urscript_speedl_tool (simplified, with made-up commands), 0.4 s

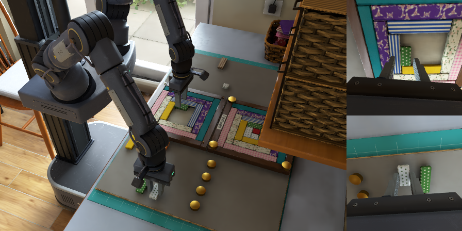R -61 929 621, 0 100 0, -93 0 37, 24. L 23 918 1013, 0 100 0, -47 0 -88, 40. Camera 1716, -1 70 71, 100 1 0

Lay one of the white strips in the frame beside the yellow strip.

right: speedl(in_tool([-0.192, 0.042, -0.087, 0.00, 0.00, 0.00]), a=5)
right: rq_move(254)
left: speedl(in_tool([-0.053, -0.064, -0.064, 0.00, 0.01, 0.72]), a=5)
left: rq_move(161)
